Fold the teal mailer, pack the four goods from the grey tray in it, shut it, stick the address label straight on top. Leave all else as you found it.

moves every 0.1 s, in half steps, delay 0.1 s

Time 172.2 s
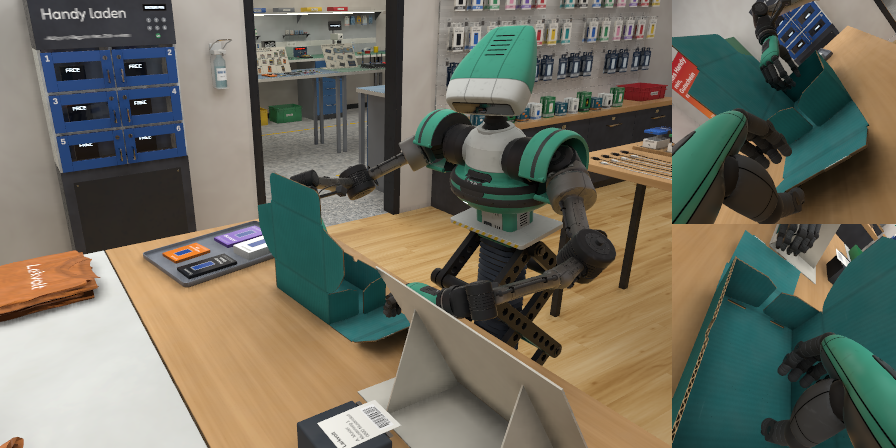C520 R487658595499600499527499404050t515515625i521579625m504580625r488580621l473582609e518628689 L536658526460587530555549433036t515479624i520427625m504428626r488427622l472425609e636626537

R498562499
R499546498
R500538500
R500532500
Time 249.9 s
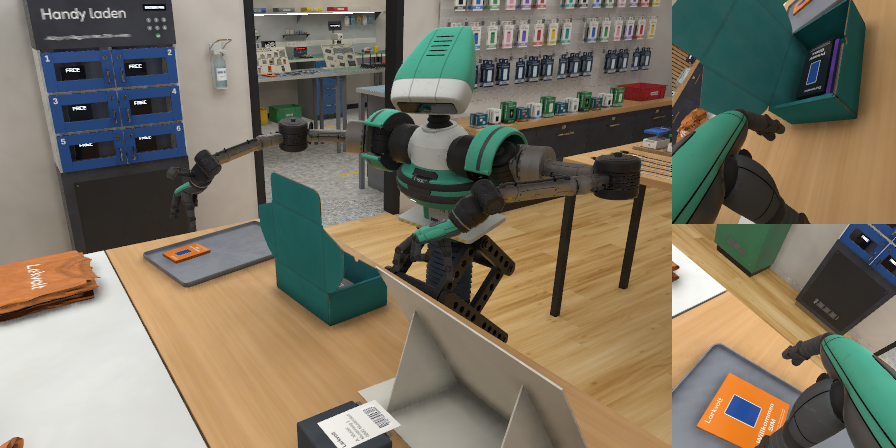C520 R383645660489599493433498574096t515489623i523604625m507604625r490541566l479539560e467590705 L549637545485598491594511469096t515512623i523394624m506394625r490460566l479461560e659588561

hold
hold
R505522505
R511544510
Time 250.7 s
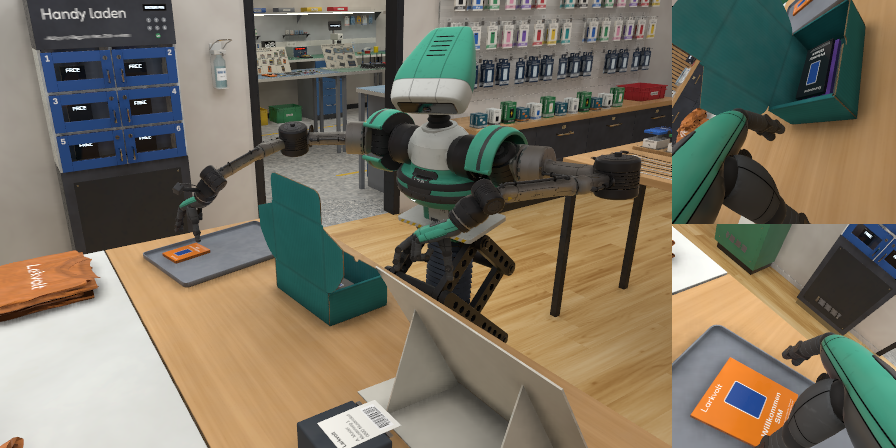C520 R386660662488599493432497574096t515490623i523604625m507604625r490541566l479539560e467595707 L549637545485598491594511469096t515512623i523394624m506394625r490460566l479461560e659588561

R502546499
R502540499
R500534500
R501528502
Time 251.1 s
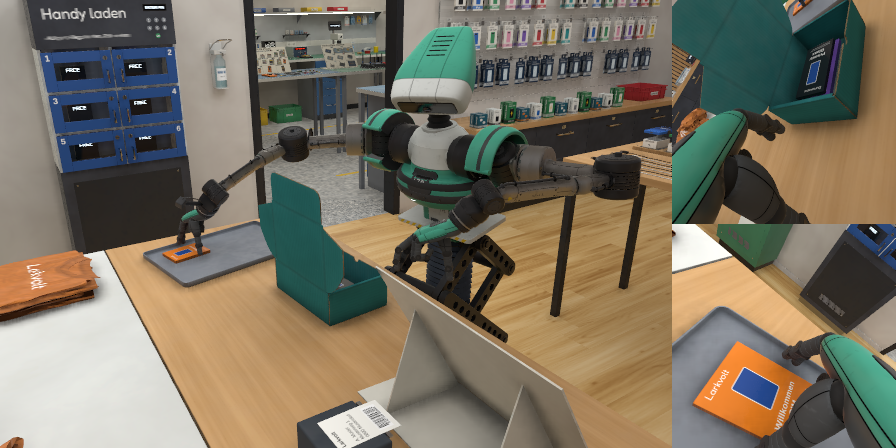C520 R386669662488599493432497574096t515489623i523604625m507604625r490541566l479539560e467598705 L549637545485598491594511469096t515512623i523394624m506394625r490460566l479461560e659588561

R500516500
hold
hold
hold
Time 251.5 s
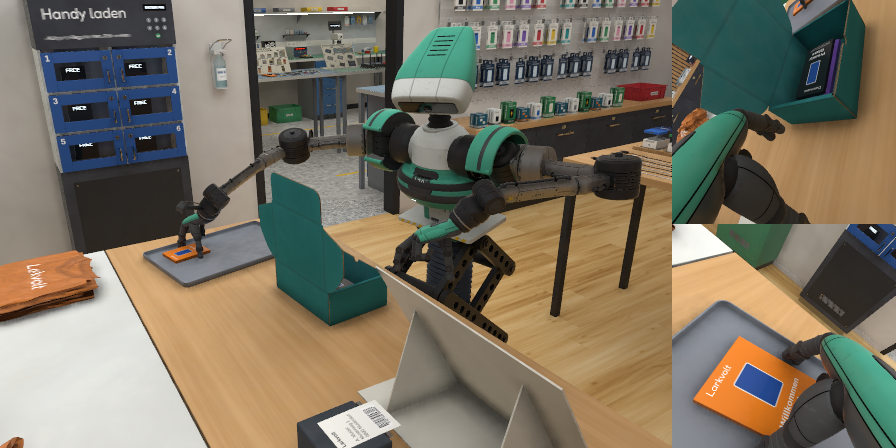C520 R386670662487599493432497574096t515490624i523604625m507605625r490541566l479539560e467599705 L549637545485598491594511469096t515512623i523394624m506394625r490460566l479461560e659588561

R500504500
R501502502t500506501i500498500m499496500
Rt500508501i500496500m500494500
Ri500497500
Rt500507501m500494501
Rt500507500m500494500
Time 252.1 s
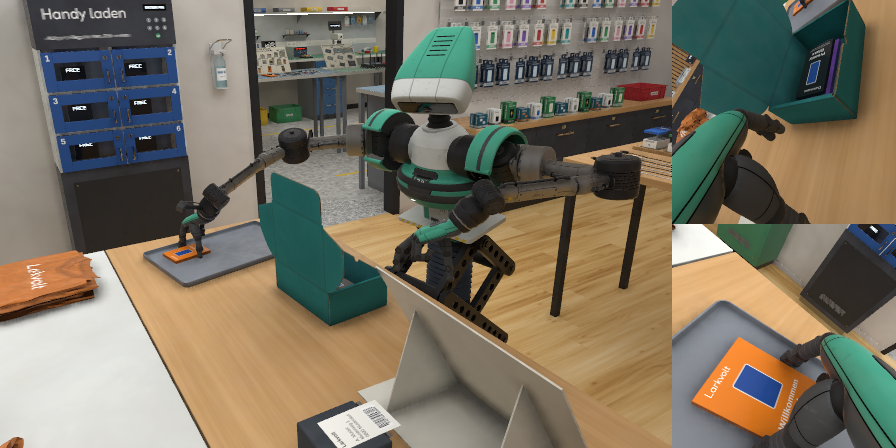C520 R386670662488599493432497574090t515493624i523596627m507601625r490541566l479539560e467599705 L549637545485598491594511469096t515512623i523394624m506394625r490460566l479461560e659588561

Rm500494500
Rt500501501i501508498m500494501
Rt500500501m500494501
R498504501t500504500m499499500
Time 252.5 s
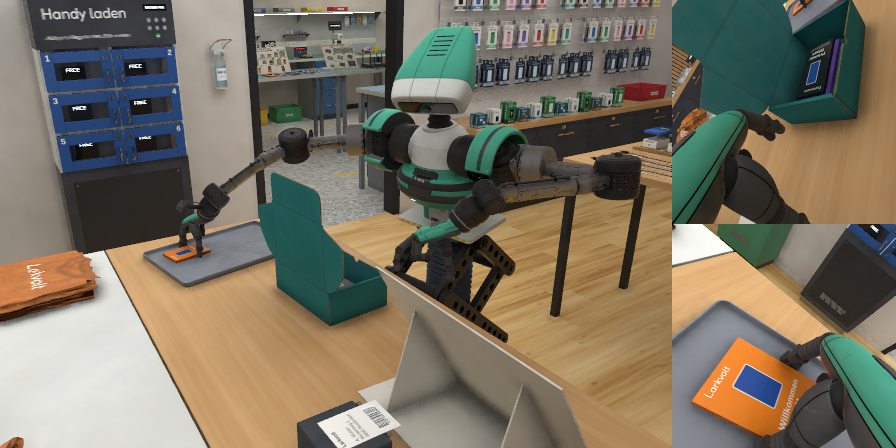C520 R386670662488599493432497574087t515496624i524600626m507595625r490541566l479539560e467599705 L549637545485598491594511469096t515512623i523394624m506394625r490460566l479461560e659588561

Rt500518501i500496501m499494500r500500499l500500499
R500504500t501531500i499488503m499489500r500500497l501500497
Rt502537498i499485503m500483499
R499502502i499489502m500481498r500500497l501500497
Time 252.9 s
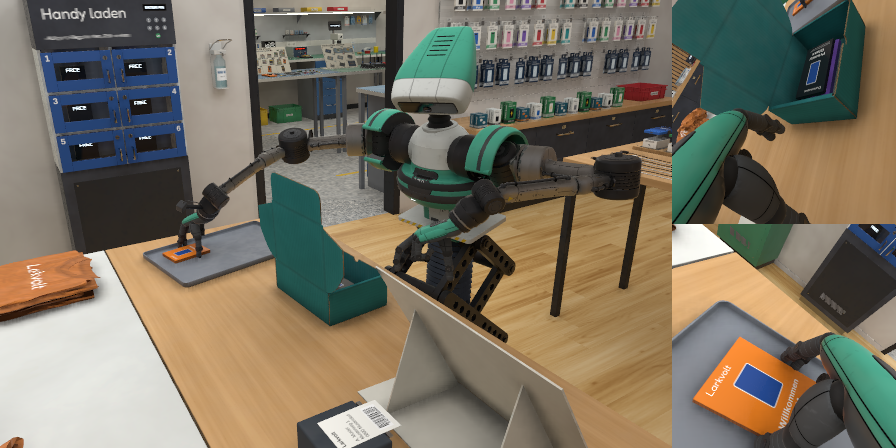C520 R386670662488599492432498573081t515501625i524597627m506596625r490541564l479539558e467599705 L549637545485598491594511469096t515512623i523394624m506394625r490460566l479461560e659588561

R499494502i499489502m500480498r500500497l501500497
R499478502t501532497
R501454502r499500497l500500498
R500434500e501468512
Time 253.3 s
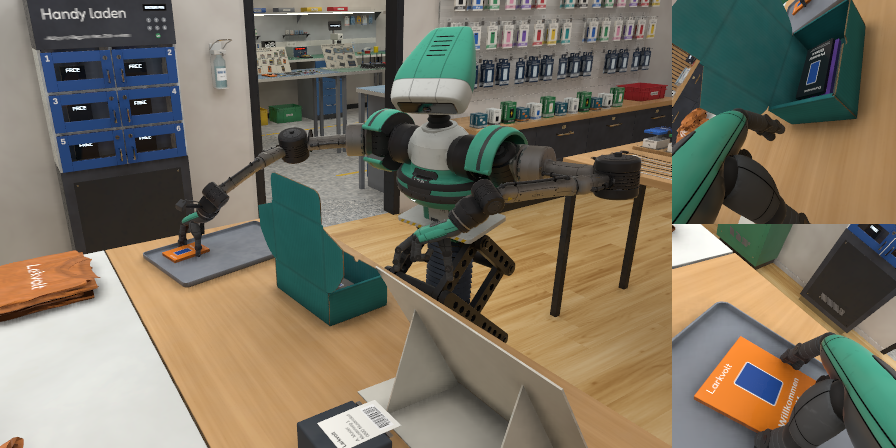C520 R386668662488599493432498574080t516502625i523598627m506596625r491540561l480539555e467598706 L549637545485598491594511469096t515512623i523394624m506394625r490460566l479461560e659588561

R500424500t500532498r500501497l500500498
R500430500
R501456502
Rr499501498l500501499
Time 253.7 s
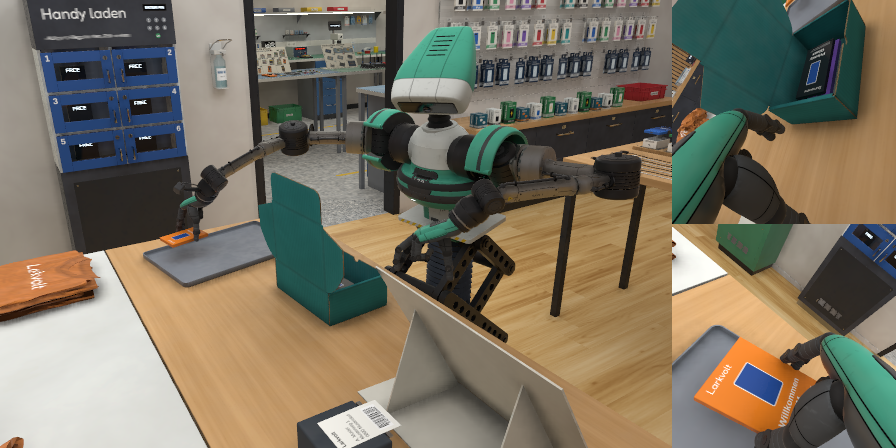C520 R386655662488599493432497574080t516501625i523597627m506596625r490541558l479539553e467593708 L549637545485598491594511469096t515512623i523394624m506394625r490460566l479461560e659588561

hold
hold
Rt499532497r500501499l500501499
hold
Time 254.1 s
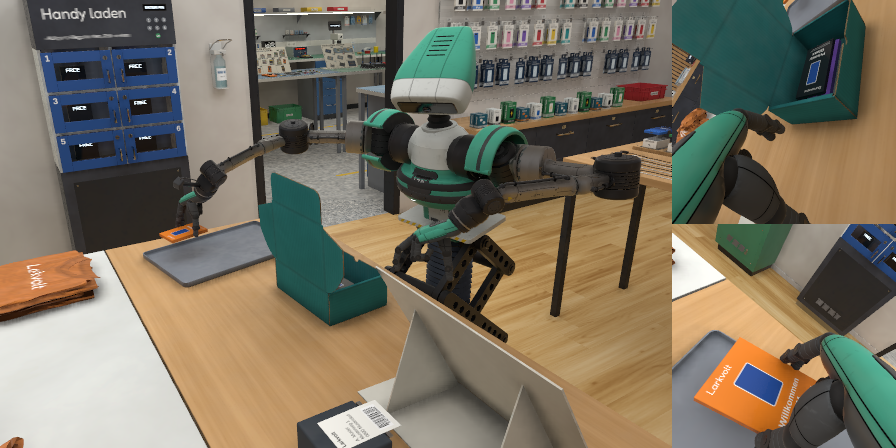C520 R386653662488599493432497574080t515501625i523597627m506596625r490542556l478540552e467592708 L549637545485598491594511469096t515512623i523394624m506394625r490460566l479461560e659588561

R504500499
R531498508500494500500
R565496518500486500500
R602490525500470500500
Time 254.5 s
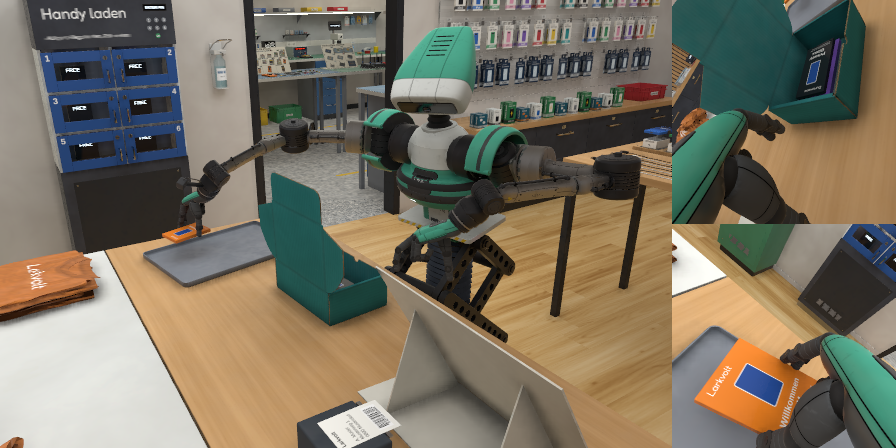C520 R391653663488599493429497571080t514501624i523597627m506596625r490543556l478541551e468592716 L549637545485598491594511469096t515512623i523394624m506394625r490460566l479461560e659588561

R623484522498456501500
R636478506500448500500
R635472486500446500500
R630468466501446498500
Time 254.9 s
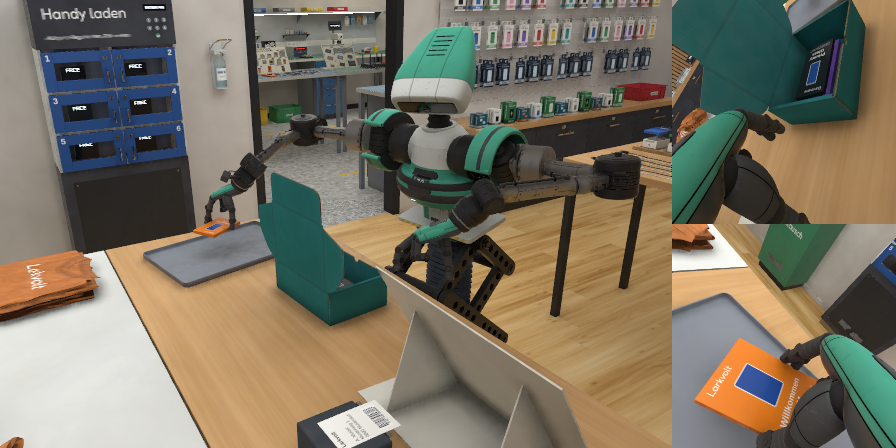C520 R414649665490599489413496548080t514501624i523597627m506596625r490543556l478541551e474592734 L549637545485598491594511469096t515512623i523394624m506394625r490460566l479461560e659588561

R622464454501444498500t502532498l500501500
R617462443499444498500
R611462434499444498500e504488507
R603464419499446498500
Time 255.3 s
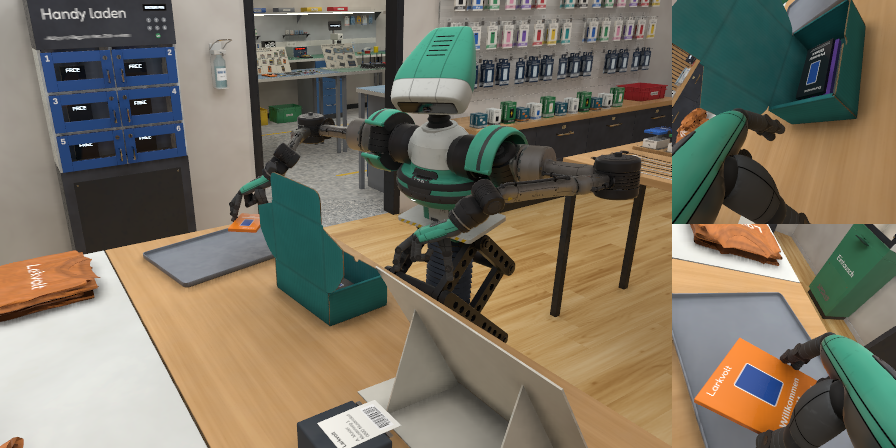C520 R438643655495599486401497513080t514501625i523597627m506596625r490543556l478542551e480592743 L549637545485598491594511469096t515512623i523394624m506394625r490460566l479461560e659588561

R593466405499444498500
R589474396499444498500
R588478392500444500500e467476436
R593482395500446500500e468474432
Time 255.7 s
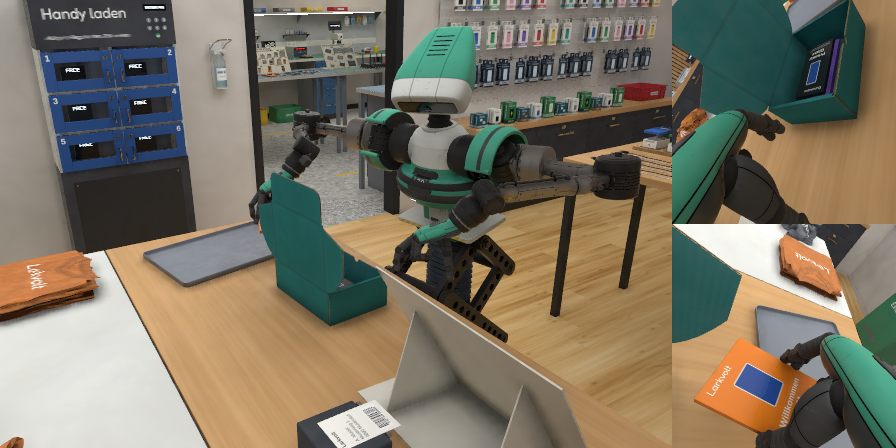C520 R456637637501599486403497475080t514501625i523597627m506596625r490543556l478542551e477589737 L549637545485598491594511469096t515512623i523394624m506394625r490460566l479461560e659588561

R598486400500446500500e472476423
R598490402499458498500e472476410
R596496401499474498500e475476387
R586502393e480480367
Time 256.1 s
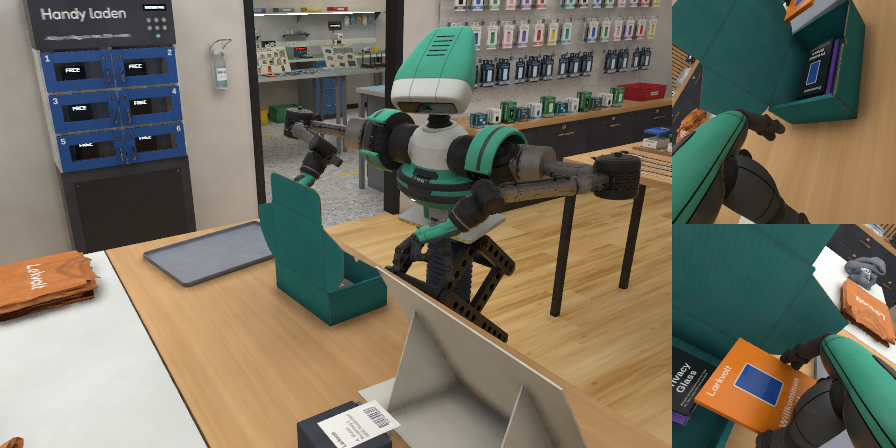C520 R476634617505599488416498446080t514501625i523597627m506596625r490543556l478542551e470584722 L549637545485598491594511469096t515512623i523394624m506394625r490460566l479461560e659588561

R575510383498496501500e491484356
R562534389e503498361
R551558402e510516380
R531576436e508532419
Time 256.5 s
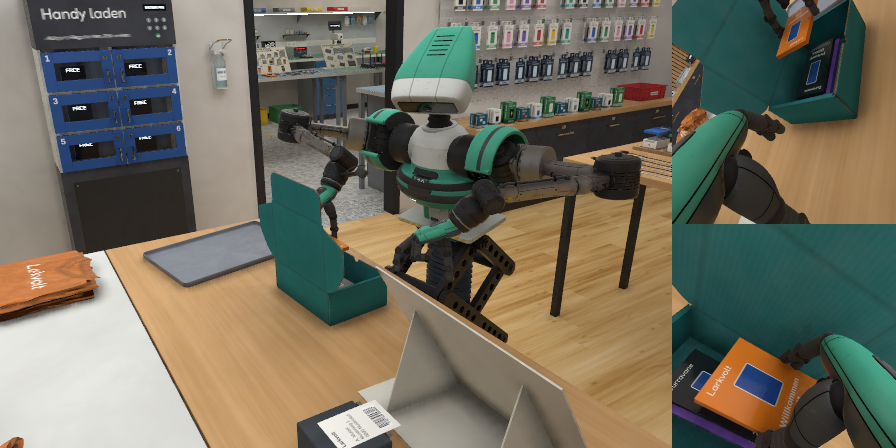C520 R490639595505599488417498444080t514501625i523597627m506596625r490543556l478542551e468581694 L549637545485598491594511469096t515512623i523394624m506394625r490460566l479461560e659588561

R509580471e504538460
R497570497e499534488
R497554503e498526499
R499536502e499518498
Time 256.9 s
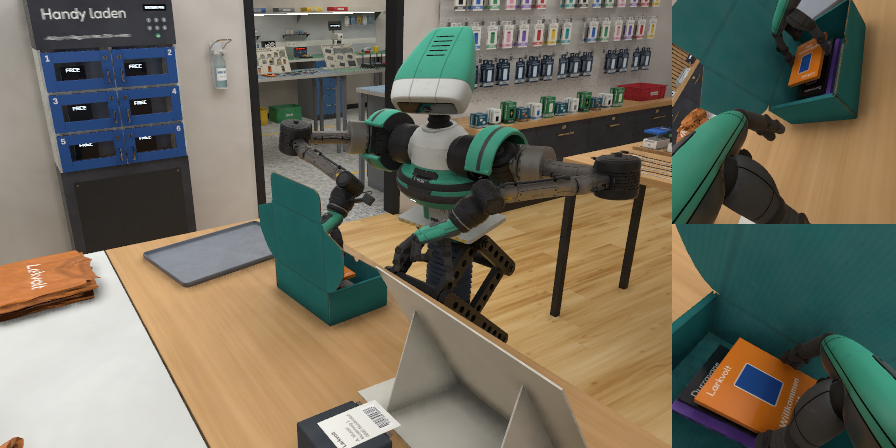C520 R492653589505599487417497444080t515501625i523597627m506596625r490543556l478542551e469587682 L549637545485598491594511469096t515512623i523394624m506394625r490460566l479461560e659588561

R500522500t501527499i499490502m501483499e499510498
R500512500t500511501i500496501m500493500
Rt500499500i500501500m500501500
hold
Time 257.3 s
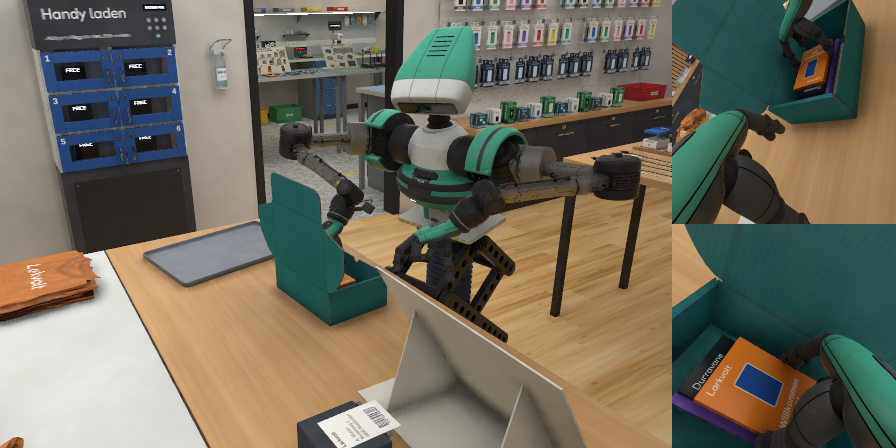C520 R492658589505599487417497444083t514499624i523597627m506596625r490543556l478542551e469590682 L549637545485598491594511469096t515512623i523394624m506394625r490460566l479461560e659588561

Rt500499500i500502500m500502500
Rt500499500m500502500
Rt500496500m500504500r500500501
Rt501492499i500504499m500505500r500497503l500499501
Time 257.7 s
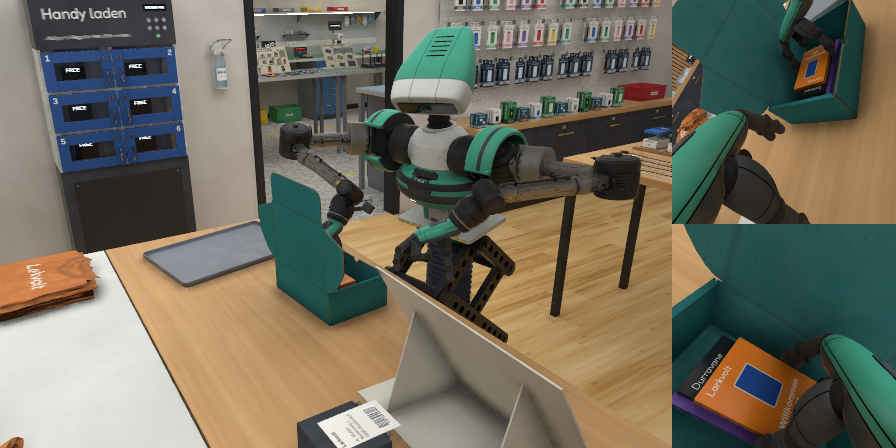C520 R492658589505599487417497444086t514497624i523599626m506599625r490543556l478542551e469590682 L549637545485598491594511469096t515512623i523394624m506394625r490460566l479461560e659588561

Ri500505499r500498506l501498505
Ri500505499r500499504l501499504
Rt500499500i500503499r500500503l501499505
Rr500500502l500499504
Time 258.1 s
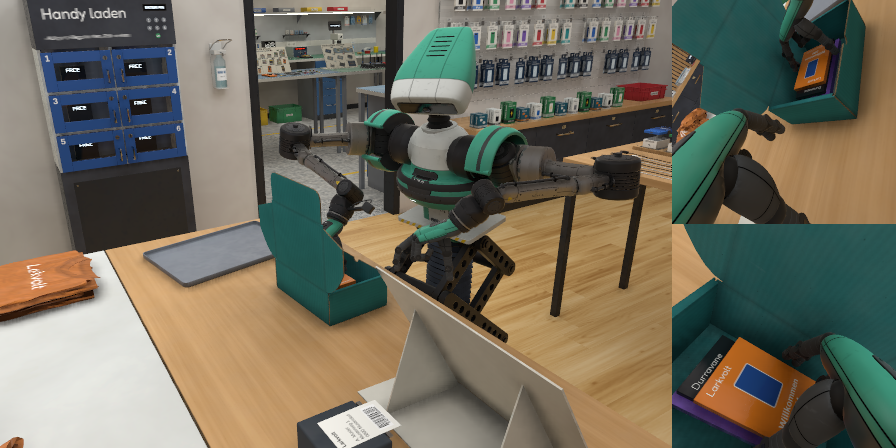C520 R492658589505599487417497444096t515490623i524604625m506603625r490541561l478540555e469590682 L549637545485598491594511469096t515512623i523394624m506394625r490460566l479461560e659588561

Ri500499500r500500502l501498503
Rr500500502l500500502
Rr500500502
Rr500500502l500500501
R500496500r500500502 L499498498t500493501i500506501m500503500
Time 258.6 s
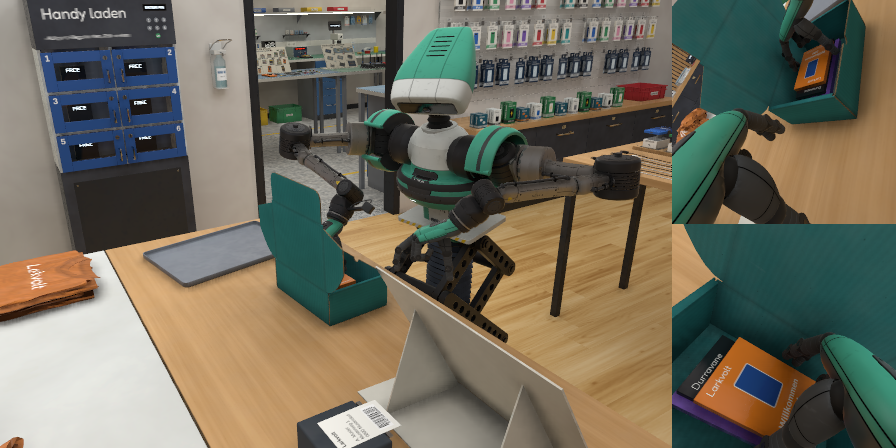C520 R492658589505599487417497444096t515490624i523603625m506603625r490540565l478539559e469590682 L549637545485598491594511469096t515512623i523394624m506394625r490460566l479461560e659588561

R500478500 L494498483500492500500t500487501i500512501m500508500
R500456500 L486496469500486500500t500485501i500514501m500512500
R502432501 L485496465499484498500t500487500i500512500m500512500
R507414504t500505501i500495501m500497500e503456512 L489496472499486498500t500487500i500512500m500512500
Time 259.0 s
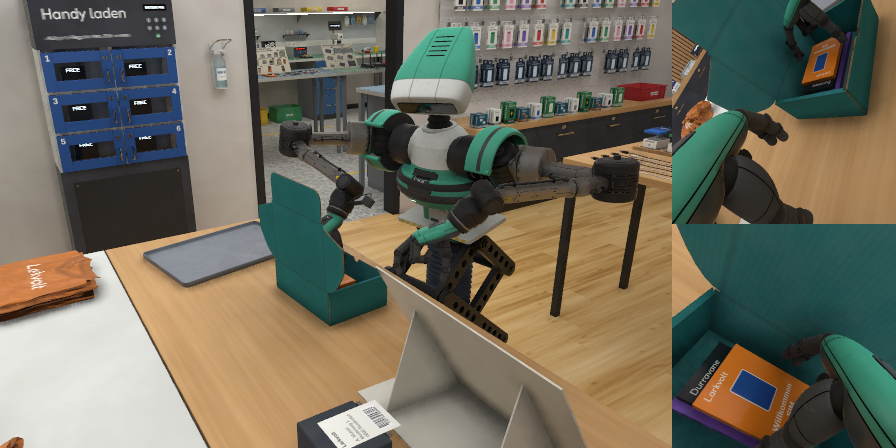C520 R492650589505599487417497444096t515490624i523603625m506603625r490540566l478539560e469587683 L547636540486599490596511476073t515496624i523410626m506406625r490460566l479461560e657590559

R510392506499498504500t500511501i500490501m500492500e505448511 L494498485t500486500i500511500m501512500
R514376505499496511500t500514500i500487500m500488500e510436508 Lt500487500i500512500m501512500
R515374502498494517500t500511500i500490500m500488500 Lt500496500i500505500m500512500
R514366496498492523500t500510500i500490500m500488500 Lt500498500i500505500m500505500
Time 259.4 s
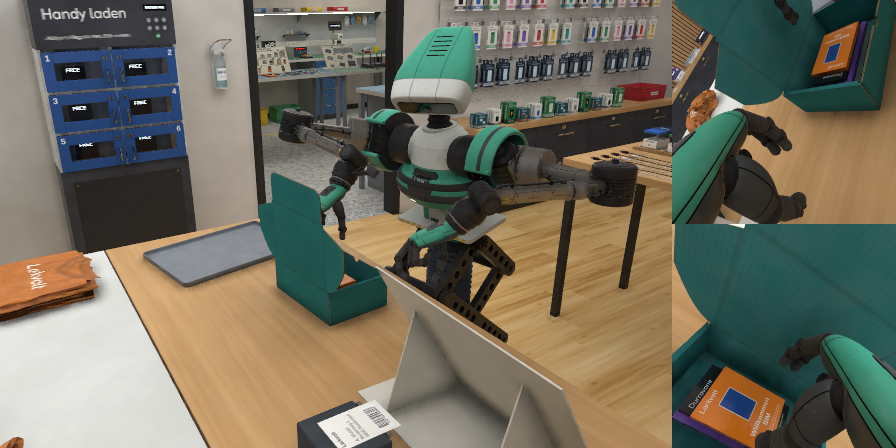C520 R494627589499599486419491442071t515504624i523589625m506591625r490540566l478539560e471575685 L546636538487599489597511479044t515482624i523424626m507421625r490460566l479461560e656590558

R513374493498492525500t500512500i500489500m500488500e522440490 Lt500498500m500505500
R511376487498492525500t500512500i500490500m500488500e528438487 Li500503500m500501500
R509400487497494521500t500502500i500500499m500499500e524450490 Lt501487498i500507499m500507499r500500498l500499498
R506430492498496515500t501511498i500495499m500494498r500500498l501500498e517468494 Lt500499500i500501500m500501500r499500500l500499500
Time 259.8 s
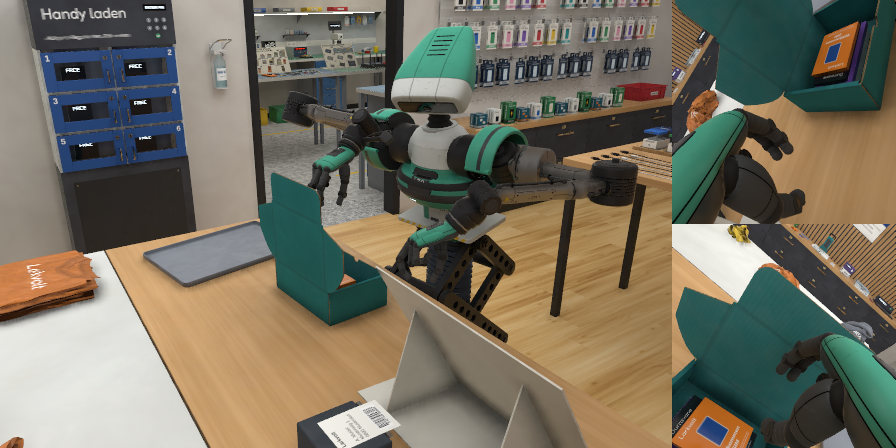C520 R496603587484597484425477438048t515516625i523579625m506579625r490540566l478539560e475564683 L546637538487599489597510479035t515478624i523428625m506426625r490460566l479461559e656591558

R503466497t500502500i500495500m500496500r500500501l501500500e510482497 Lm500501500r500500501
Rt500502500i500496500r500500501e504494499 Li500497500r500500501
Rt500505500i500497500m500498500r500500501
R500500500t501517497i500493499m500493498r500500497l500500498
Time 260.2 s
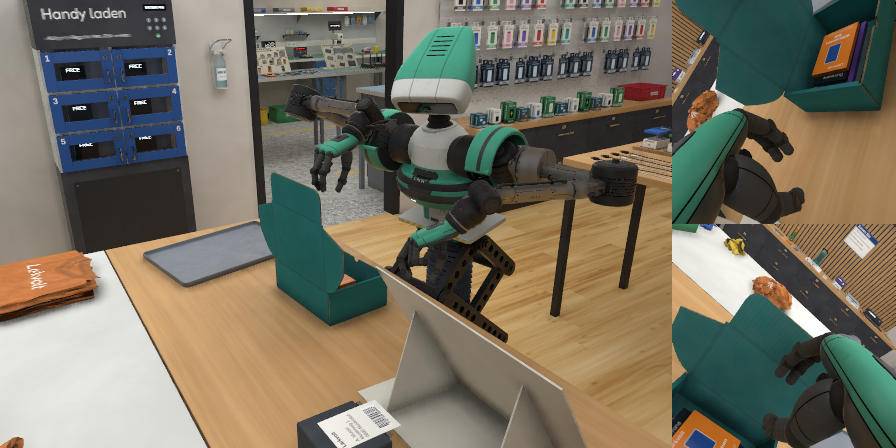C520 R496599587481597483426475438039t515520624i523575625m506574625r490540566l479539560e477562682 L546636538487599489597510479037t515479624i523427625m506427625r490460566l478460560e656591558

Rt500499500i501500500m501500500r500500499l499500500
Ri500502501m500502501r500500501l500500501
R500500500501500502500l500500501 B499500500
Ri500501500r500500501 B492503496
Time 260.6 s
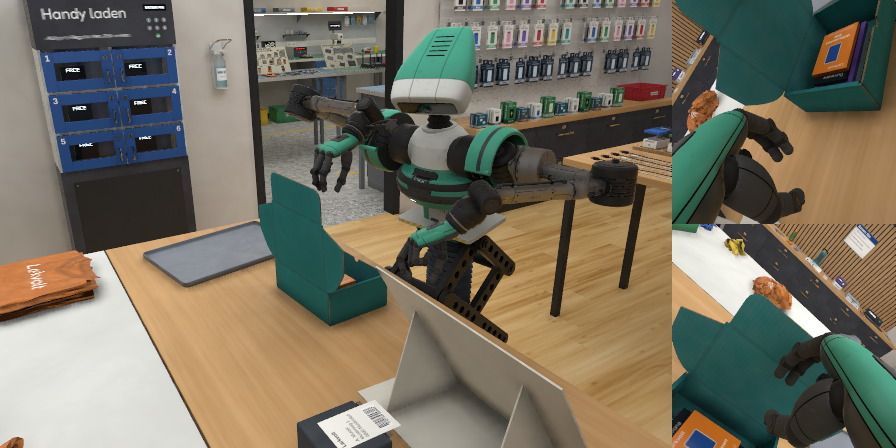C520 R496599587481597483426474437038t515521624i524574626m506574625r490540566l479539560e477562682 L546636538487599489597510479037t515479624i523427625m506427625r490460566l478460560e656591558

B480508490
B466513483
B457517478
B451519475
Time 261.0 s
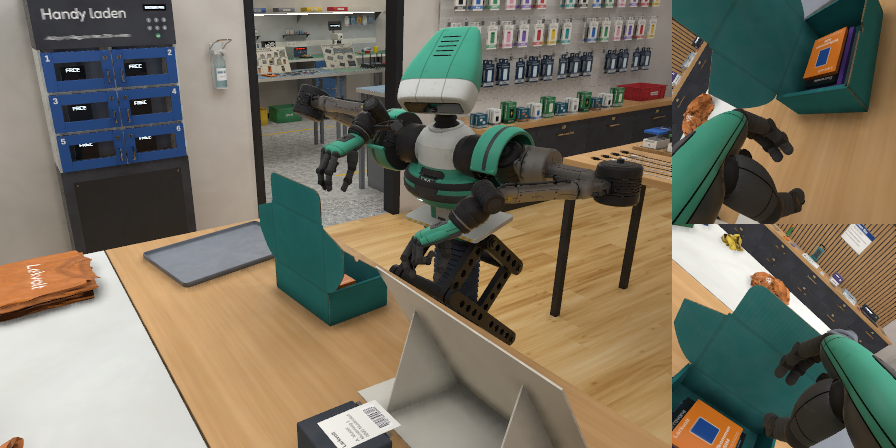C520 R504599594480597485424475440040t515520624i524574625m506574625r490540566l478539560e489562691 L552637544487599490596510475037t515479624i523427625m506427625r490460566l478460560e663591560

B452519475
B458517479
B469513484
B482507491
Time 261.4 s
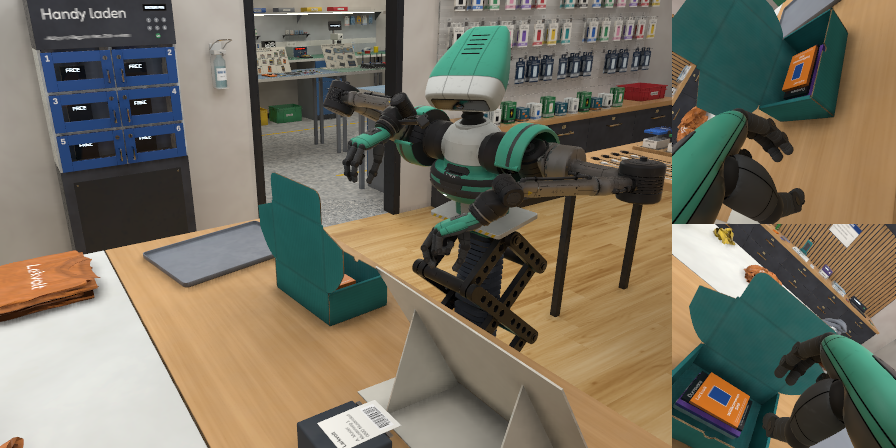C520 R519598605478596485421474445040t515520624i524574625m506574625r490540566l478539560e508562702 L563636552486598490595511470037t515479624i523427625m506427625r490460566l478460560e674591561

hold
hold
hold
hold
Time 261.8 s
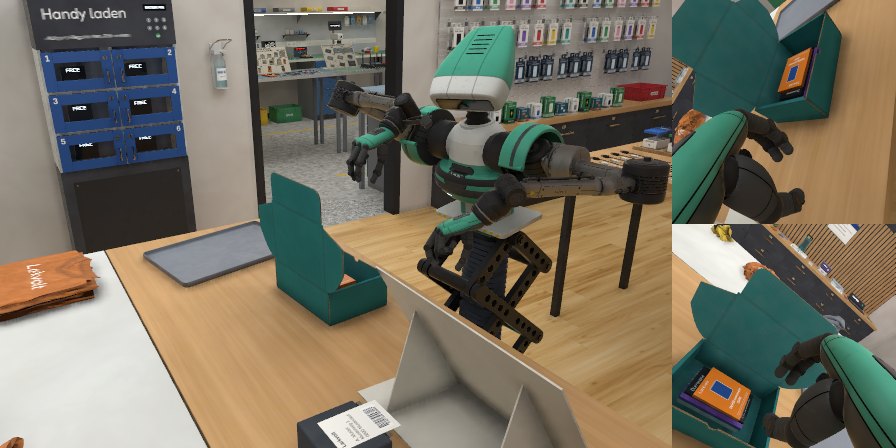C520 R518599606479597486420474446040t515520624i524574625m506574625r490540566l478539560e510562703 L563637552486599491595510469037t515479624i523427625m506427625r490460566l478460560e675591561

hold
R469472483 L485492489516488504500
R428450463 L462488475531476508500
R400436450498500501500 L442484461544466511500
